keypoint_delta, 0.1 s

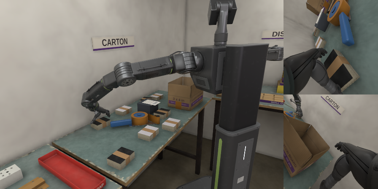R 533 285 1469, -30 95 9, -91 -31 26, 81, tips 13 -31 89, 18 110 90, 3 111 91, -10 111 88, -26 105 69. L -284 494 1048, -25 95 18, -65 -3 -76, 81, tips 13 29 91, 18 -107 92, 4 -108 93, -11 -108 90, -25 -103 72. Base. Camera 531, -1 30 95, 100 4 0

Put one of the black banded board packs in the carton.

R500500500500500500500500500t500500500i500500500m500500500 L497513497499500501500500500t500491507i500513509m500513509r500513509l501510509 B500500500
